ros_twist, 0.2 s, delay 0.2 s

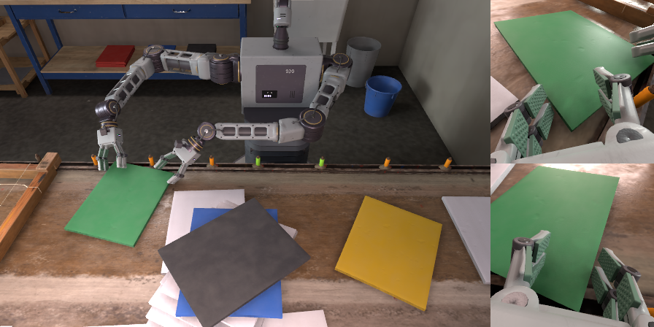R 465 -676 49, 76 13 -64, -5 -96 -26, 70. L 498 -456 44, 46 -71 -54, -63 -68 36, 69. Camera 1432 -109 1000, -72 -3 -69, -3 100 -1

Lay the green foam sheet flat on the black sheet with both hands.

right_twist: {linear: {x: 0.003, y: 0.010, z: 0.000}, angular: {x: 0.00, y: 0.00, z: 0.00}}
right_gripper: {position: 0.070}
left_twist: {linear: {x: -0.001, y: -0.007, z: 0.000}, angular: {x: 0.00, y: 0.00, z: 0.00}}
left_gripper: {position: 0.069}
